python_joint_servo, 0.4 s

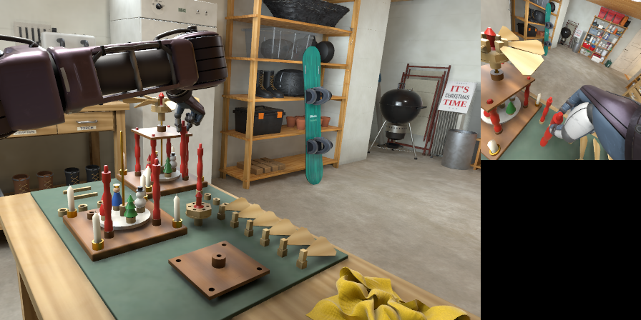R joints 102 33 -104 82 65 -59 92, 657 -112 238, 15 31 -94, 90 -44 0, 7, tips 13 24 104, 13 50 106, 6 37 55, -8 34 49, -18 34 45. Torso joints 621. Base. Camera -209 -584 422, 91 32 -26, 34 -94 6
arm.servo_j([1.779, 0.575, -1.813, 1.434, 1.141, -1.034, 1.604])
arm.gripper.move(0.007)
arm.move_thumb(0.013, 0.024, 0.104)
arm.move_index(0.013, 0.050, 0.106)
arm.move_middle(0.006, 0.037, 0.055)
arm.move_ring(-0.008, 0.034, 0.049)
arm.move_little(-0.018, 0.034, 0.045)
torso.move(0.621)
base.move(0.000, 0.000, 0.000)

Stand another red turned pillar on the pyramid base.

arm.servo_j([1.909, 0.629, -1.769, 1.813, 1.172, -1.201, 1.770])
arm.gripper.move(0.000)
arm.move_thumb(0.013, 0.034, 0.102)
arm.move_index(0.014, 0.042, 0.103)
arm.move_ring(-0.009, 0.035, 0.049)
arm.move_little(-0.017, 0.035, 0.044)
